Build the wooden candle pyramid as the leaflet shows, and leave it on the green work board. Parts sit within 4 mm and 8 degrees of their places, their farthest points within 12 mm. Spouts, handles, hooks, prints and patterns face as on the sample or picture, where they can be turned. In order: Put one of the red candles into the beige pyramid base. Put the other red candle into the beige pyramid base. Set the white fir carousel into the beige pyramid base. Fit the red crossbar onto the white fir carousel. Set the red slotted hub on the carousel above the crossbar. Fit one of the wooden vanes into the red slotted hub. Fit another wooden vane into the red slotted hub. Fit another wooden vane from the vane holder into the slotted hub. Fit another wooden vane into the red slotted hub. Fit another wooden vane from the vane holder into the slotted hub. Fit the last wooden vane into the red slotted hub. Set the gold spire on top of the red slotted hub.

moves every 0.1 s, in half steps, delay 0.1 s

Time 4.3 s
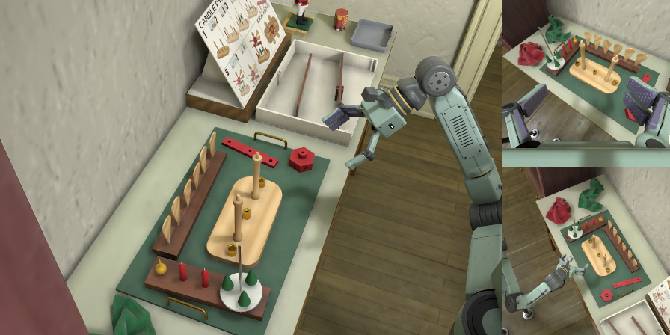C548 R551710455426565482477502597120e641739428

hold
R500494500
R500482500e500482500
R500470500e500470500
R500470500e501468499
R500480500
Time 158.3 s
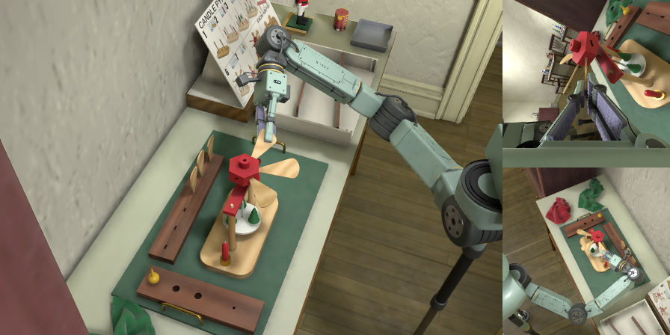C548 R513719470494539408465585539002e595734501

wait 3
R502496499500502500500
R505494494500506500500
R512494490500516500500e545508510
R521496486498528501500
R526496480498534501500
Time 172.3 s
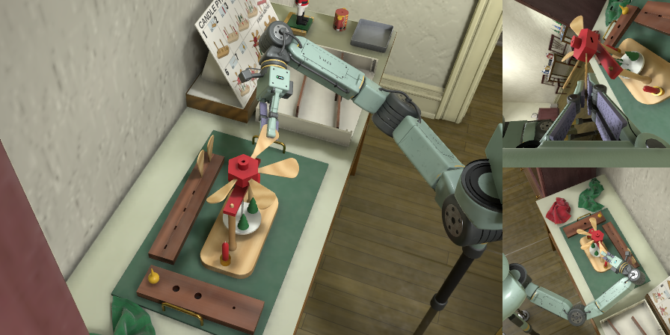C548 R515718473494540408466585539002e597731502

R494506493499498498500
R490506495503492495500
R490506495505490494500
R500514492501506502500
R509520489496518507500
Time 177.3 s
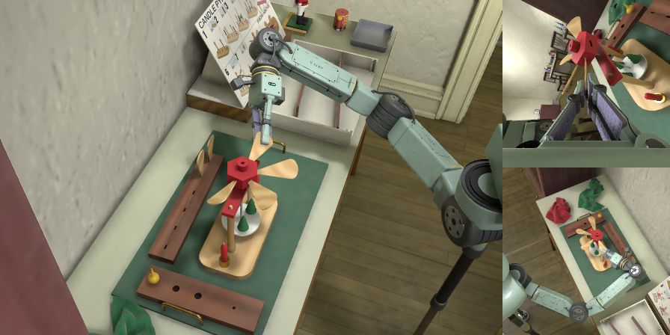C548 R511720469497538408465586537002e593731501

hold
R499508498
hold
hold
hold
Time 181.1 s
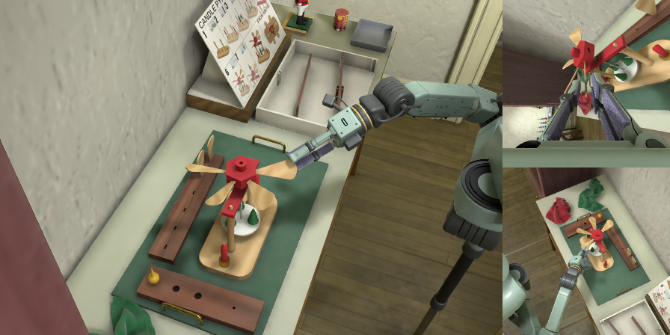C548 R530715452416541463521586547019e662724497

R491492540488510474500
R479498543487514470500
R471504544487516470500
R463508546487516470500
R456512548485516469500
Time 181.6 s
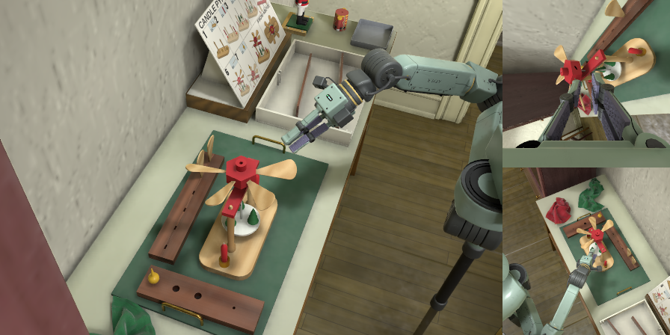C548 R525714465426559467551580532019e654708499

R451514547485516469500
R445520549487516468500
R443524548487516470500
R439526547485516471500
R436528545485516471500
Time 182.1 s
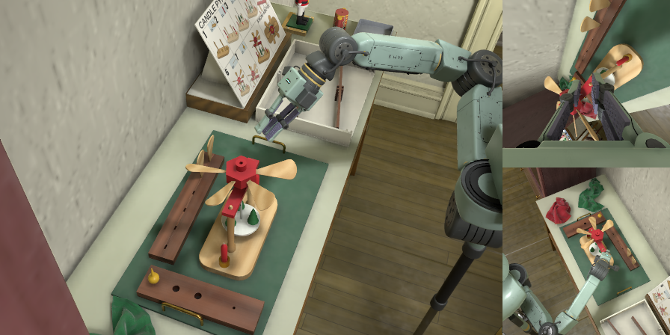C548 R511719477440573467573567514019e638697501

R435530543487516470500
R437532541487516470500
R438536537485518471500
R437538535487518470500
R438542530487516470500
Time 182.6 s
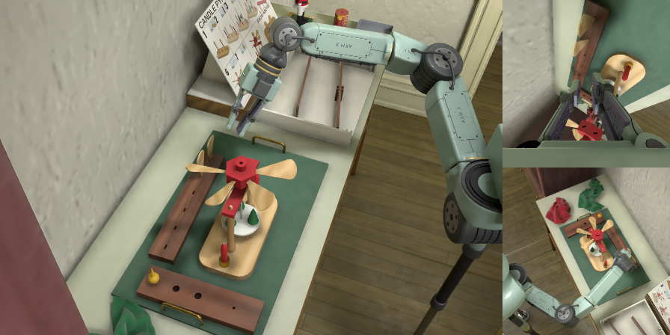C548 R494728488457583463590543493019e611693501

R443542525487516470500
R447544519487518470500
R452546514487518470500
R460546507487516470500
R467542501488514474500
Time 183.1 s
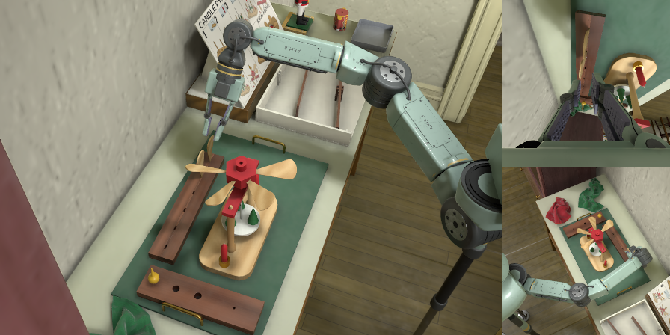C548 R479739494476587457596514475019e582697493

R476532496493510481500
R487522498496506487500
R496510499
hold
hold
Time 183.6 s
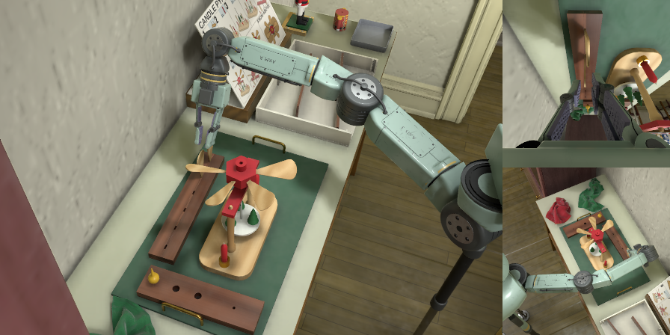C548 R475745493485587453595499469019e566703485

hold
hold
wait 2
R497508497
R496516493498500501500
R492526488
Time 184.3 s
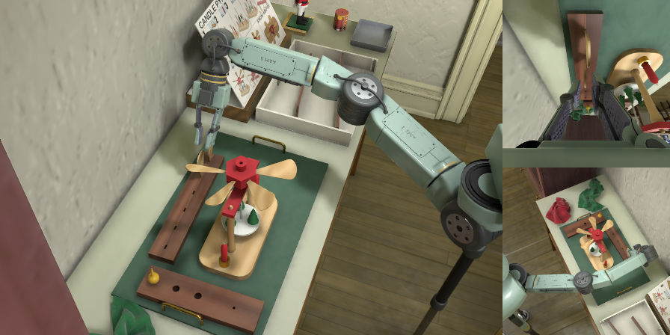C548 R475746493485587453595500469019e566703485

R491534484498502501500
R492536479
R493534483
R495524489
R498514492
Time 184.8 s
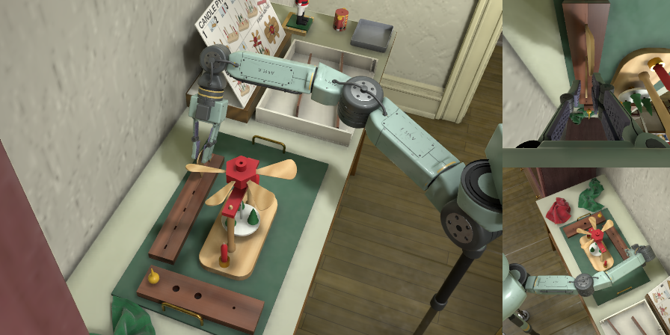C548 R473755488484587453595500468019e567707487

hold
R500500500
hold
R500502500500500500481
hold
R500500500
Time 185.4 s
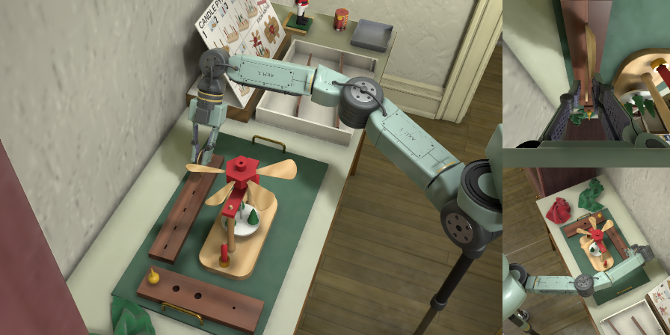C548 R473756488484587453595500468016e567708487

hold
hold
hold
hold
hold
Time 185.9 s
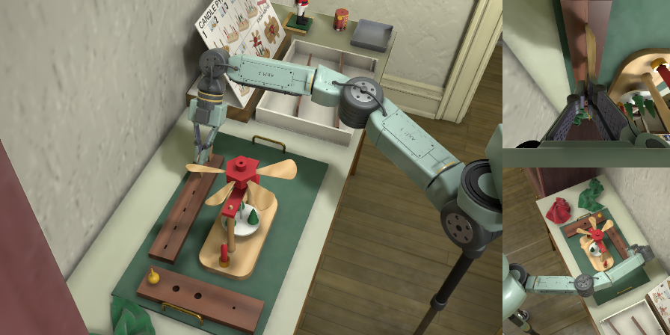C548 R472756488484587453595500468002e567708487

hold
hold
hold
hold
R500494500
R500486500
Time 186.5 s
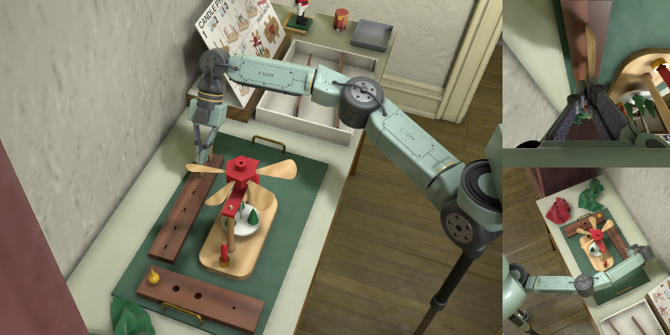C548 R472756488484587453595500468002e567708487

R500472500501498502500
R502462499
R504458499500494506500
R506458498499490513500
R512464497497484520500
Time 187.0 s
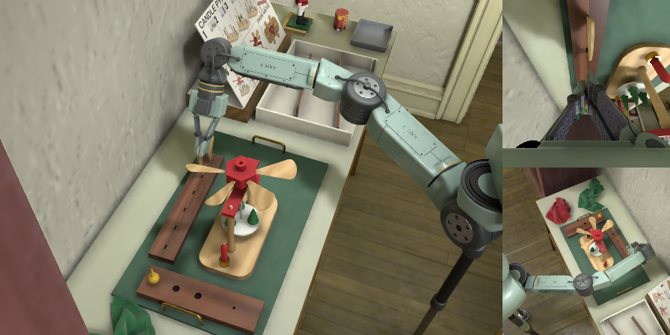C548 R473747488483586452596503471002e568704487

R515470494496478524500
R518474497497474526500
R520476496497474526500
R524476497498474528500
R528476496499474527500
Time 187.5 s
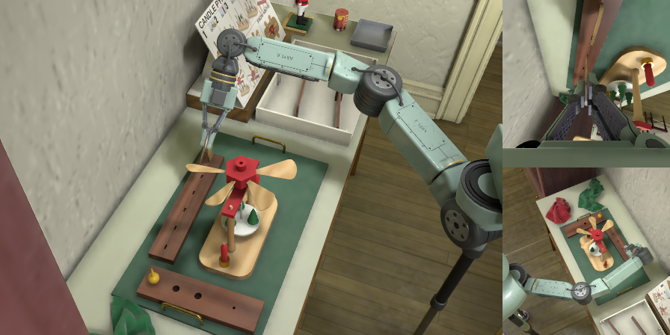C548 R478739486473579445596528494002e580704494

R530476497499476527500
R530478497498476528500
R533480499497474526500
R533480499497474526500
R535480498499474525500
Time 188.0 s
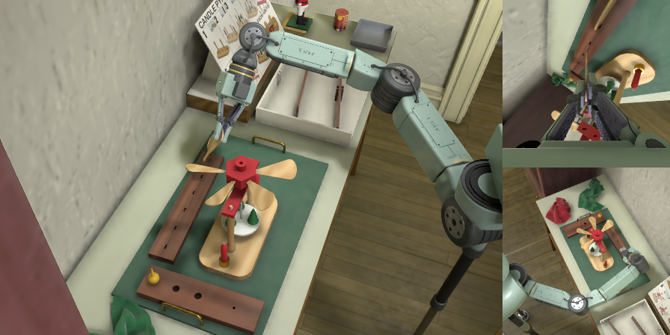C548 R486733486468572438586549513002e590707499

R537482498499474527500
R536482496499476527500
R536482496497476526500
R536482496497474526500
R536486496499474527500
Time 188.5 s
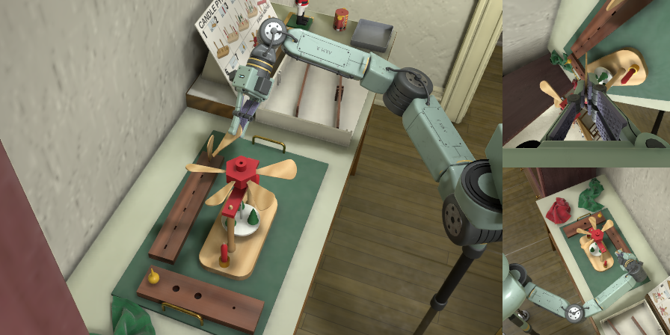C548 R497727485466562429563571532002e601714504

R536486496499476527500
R536484494499474525500
R534486494499474525500
R533488491498474528500
R531488491498474528500
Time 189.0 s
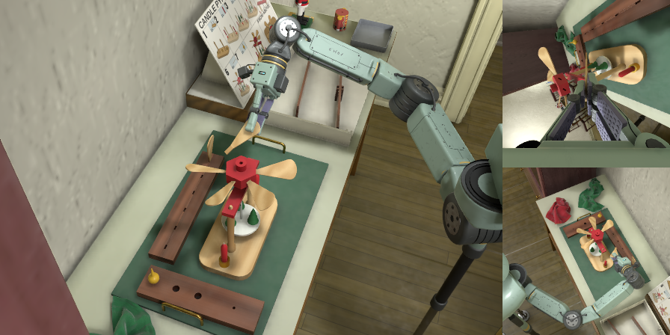C548 R506724483469554422536583543002e606720505

R531488491499474525500
R528490488499474525500
R525492487499476525500
R523492485499474527500
R518492484498474528500
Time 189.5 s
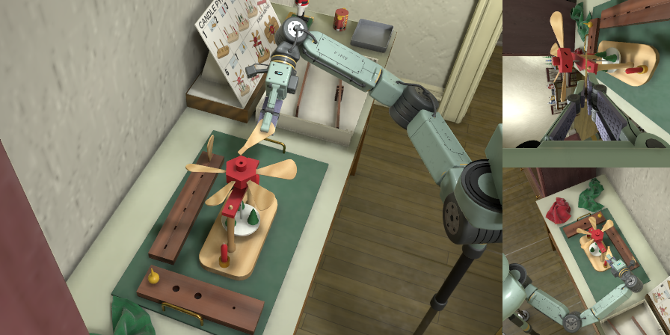C548 R514721480475546415504588547002e608727505

R513492482499474525500
R513494482498476523500
R509494481498478523500
R507494481498478523500
R504496484499482517500
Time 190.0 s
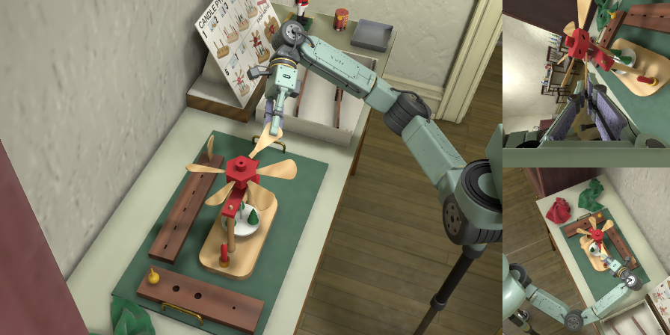C548 R517719475485540410472586543002e604732504

R502498491499488511500
R499500496
hold
hold
hold
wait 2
